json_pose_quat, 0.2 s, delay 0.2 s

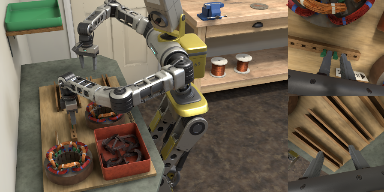R 401 -223 173, 0 0 -100, 84 -54 0, 60. L 518 104 85, 0 0 -100, -2 100 0, 21. Base. Camera 509 1409 1028, -20 -81 -54, -97 25 -1
{"right": {"position": [0.401, -0.223, 0.173], "rotation": [0.001, 0.878, 0.479, 0.002], "gripper": 0.060}, "left": {"position": [0.518, 0.104, 0.085], "rotation": [0.001, -0.009, 1.000, -0.001], "gripper": 0.021}, "base": [0.000, 0.000, 0.000]}

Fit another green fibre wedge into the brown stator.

{"left": {"position": [0.518, 0.104, 0.080]}}
